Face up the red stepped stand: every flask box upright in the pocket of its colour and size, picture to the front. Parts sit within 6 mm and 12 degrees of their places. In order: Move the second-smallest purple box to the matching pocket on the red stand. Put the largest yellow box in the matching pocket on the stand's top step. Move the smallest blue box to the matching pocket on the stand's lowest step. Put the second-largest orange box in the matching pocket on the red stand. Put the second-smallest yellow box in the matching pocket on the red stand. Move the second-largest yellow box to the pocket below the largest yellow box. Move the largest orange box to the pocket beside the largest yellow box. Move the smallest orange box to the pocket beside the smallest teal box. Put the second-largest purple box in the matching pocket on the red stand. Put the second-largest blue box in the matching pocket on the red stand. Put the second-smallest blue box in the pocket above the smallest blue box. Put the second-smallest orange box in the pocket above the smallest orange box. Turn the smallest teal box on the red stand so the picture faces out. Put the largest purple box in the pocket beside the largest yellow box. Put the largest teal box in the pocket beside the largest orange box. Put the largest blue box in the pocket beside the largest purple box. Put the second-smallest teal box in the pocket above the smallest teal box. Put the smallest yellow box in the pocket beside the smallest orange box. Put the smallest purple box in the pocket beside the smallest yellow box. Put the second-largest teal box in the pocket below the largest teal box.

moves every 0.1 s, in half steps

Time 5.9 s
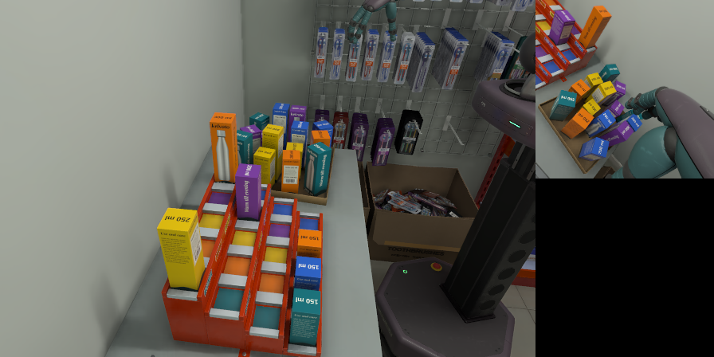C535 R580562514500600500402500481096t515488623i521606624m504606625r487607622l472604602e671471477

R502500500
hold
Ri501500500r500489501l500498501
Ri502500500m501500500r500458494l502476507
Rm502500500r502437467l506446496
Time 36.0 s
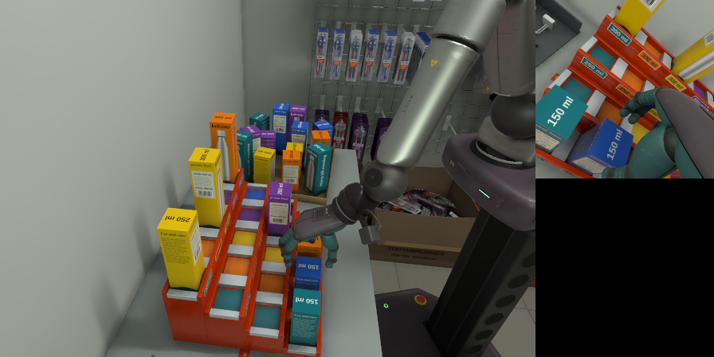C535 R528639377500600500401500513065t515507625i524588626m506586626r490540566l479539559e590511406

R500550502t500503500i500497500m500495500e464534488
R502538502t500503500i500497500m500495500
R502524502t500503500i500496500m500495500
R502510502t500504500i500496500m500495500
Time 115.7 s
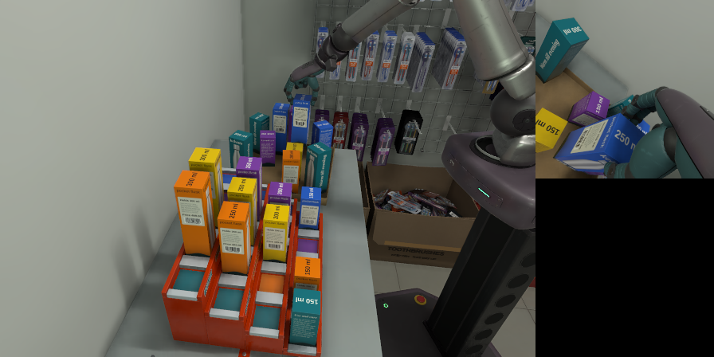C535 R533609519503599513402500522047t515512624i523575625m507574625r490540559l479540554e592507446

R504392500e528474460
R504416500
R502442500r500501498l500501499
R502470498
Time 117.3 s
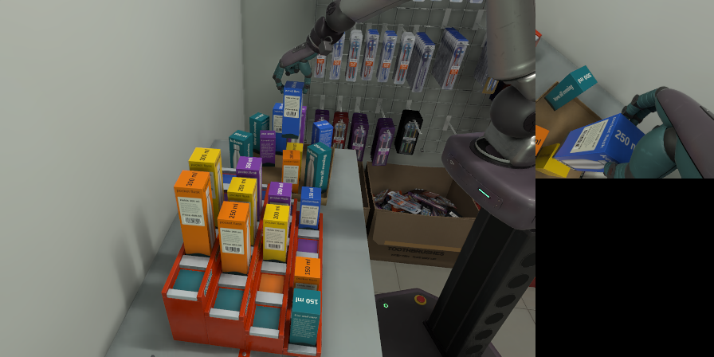C535 R523594497503598518402500518047t515512624i523574625m507574625r490542556l478541551e600500428

R439502367506496498500
R439502367508496498500
R441502367508494500500
R439504367508494500500
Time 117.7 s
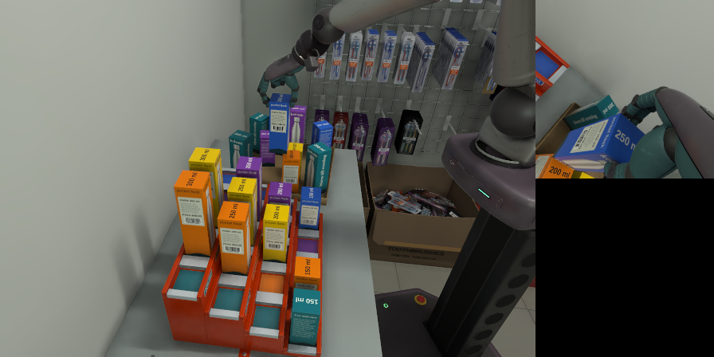C535 R512595475504597522401501516047t515512624i523574625m507574625r490542556l478541551e599502413

R441510369506494500500
R443518373506496498500e479548404
R449530386504496500500e477552412
R455538402504496500500e477552424
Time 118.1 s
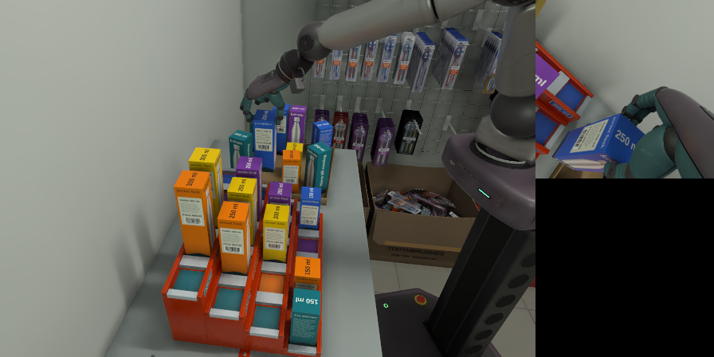C535 R503598454504597526401501513047t515512624i523574625m507574625r490542556l478541551e596509398

R465544424e479546444
R475546444502498500500e478540460
R486534468e484526478
R494518484e492514490
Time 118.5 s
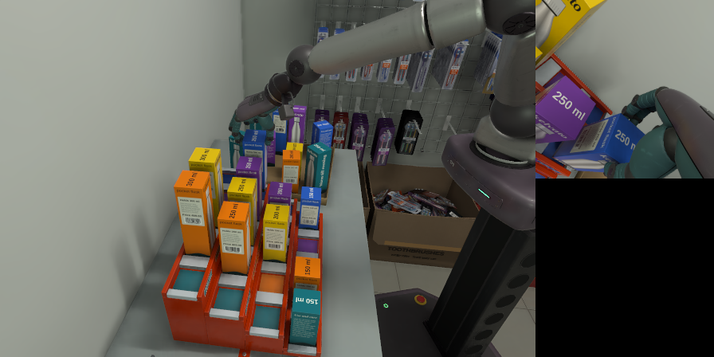C535 R497605443504596527401500512047t515512624i523574625m507574625r490542556l478541551e593516390

Re496504498
hold
hold
hold
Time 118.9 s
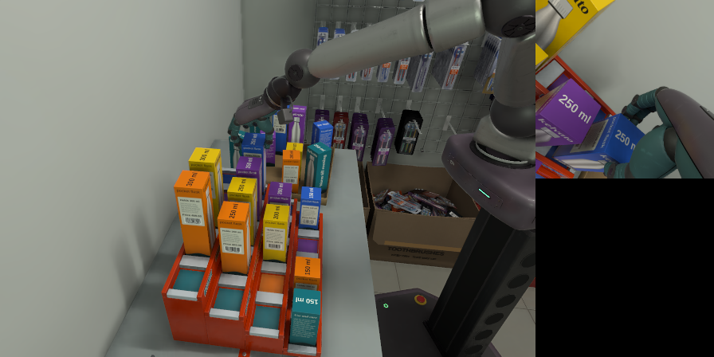C535 R497606442503596527401500512047t515512624i523574625m507574625r490542556l478541551e593516390

hold
R502498504
R502498506
hold
hold
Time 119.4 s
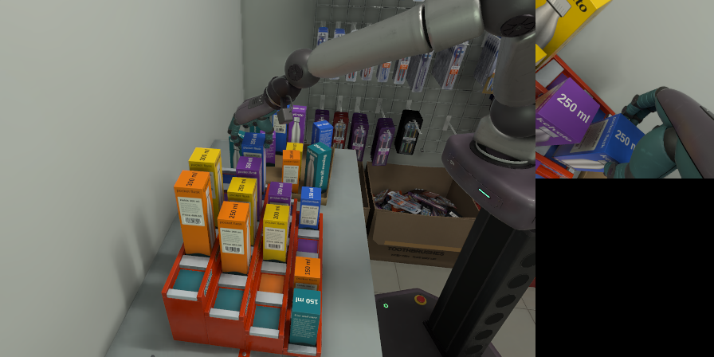C535 R497606442503596527401500512047t515512624i523574625m507574625r490542556l478541551e593516390

hold
R502502502
R502506500
R502514500
R502518500
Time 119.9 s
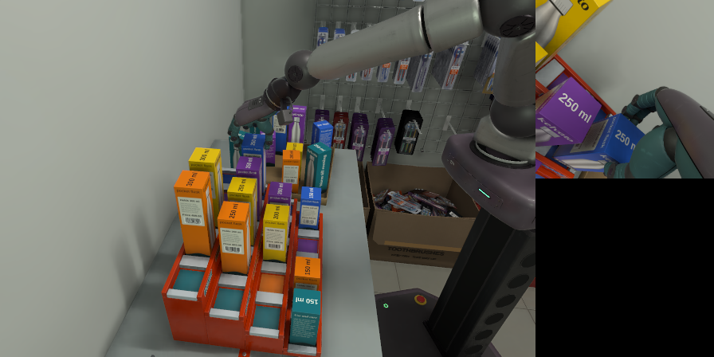C535 R497607442503596527401500512047t515512624i523574625m507574625r490542556l478541551e592516390

R500516494
R500510490
R500506494496500500500
R504506506490500500500
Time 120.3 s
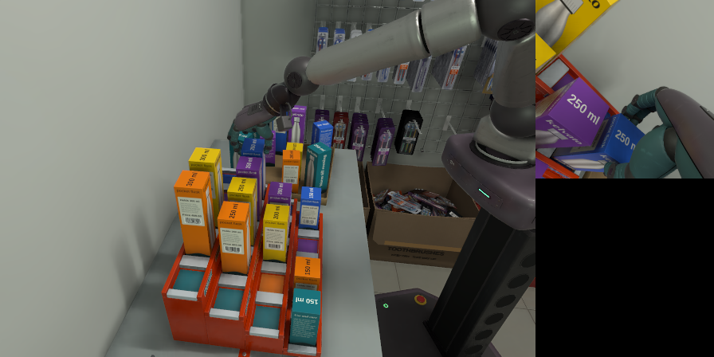C535 R497609441503596527401500512047t515512624i523574625m507574625r490542556l478541551e591517390

R506508520486500500500
R506508528482500502500
R504508526482500504500
R504506522486500504500
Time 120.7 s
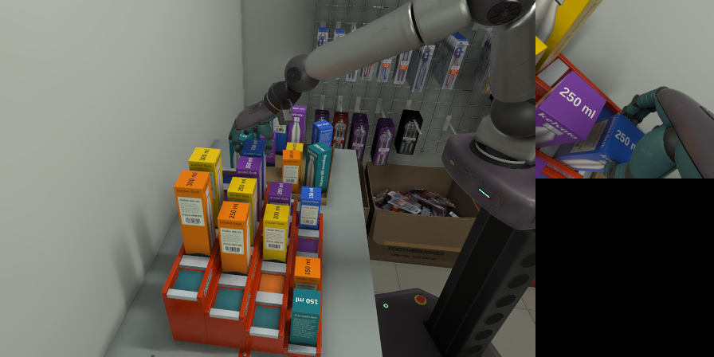C535 R497611444503598518401501512047t515512624i523574625m507574625r490542556l478541551e590513399

R504502514
R504500506496500500500
R502500502
hold
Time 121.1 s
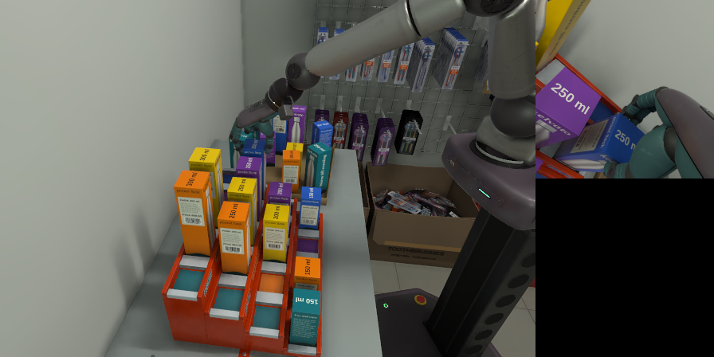C535 R497611445502599514401501512047t515512624i523574625m507574625r490542556l478541551e590512403

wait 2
Rt500510499i500495499m499494498
R502498502t500501500i500500501m500499500
R504496502t500498500i500502500m500502500
R506492502t500497500i500504500m500504500
R506474502500498500500t500491500i500513500m500514500r500499502l500499501
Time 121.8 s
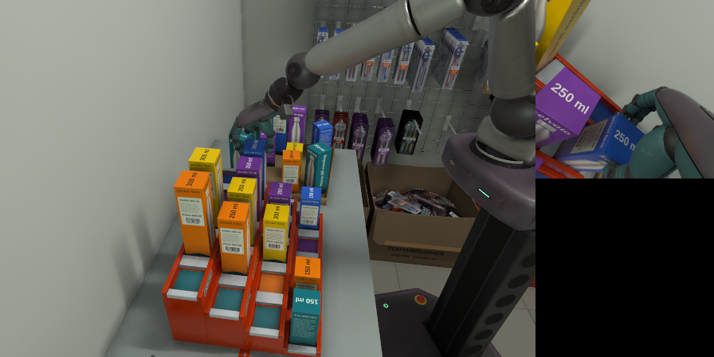C535 R498611445503599514401501512054t515509624i524578625m506578625r490542556l478541551e590512403

R506454506500496500500t500490500i500513500m500514500r500497503l500499504
R516438524500494500500t500496500m500509500r500499506l500499503
R530436546500492498500r500500504l501498503
R551454578498490498500t500502500r500499503l501499504
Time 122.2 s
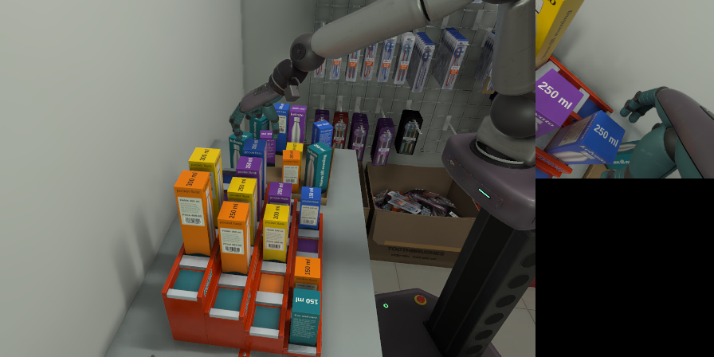C535 R500602449502599515400501508072t515503624i524590625m506590625r490540562l478539555e594508405

R567478603498486498500r500500502l501499504
R579502617498484498500r500500502l500501503e523466594
R581516621500482496500r500500502l500500502e517476594
R581528619500482496500r500500502e507488590
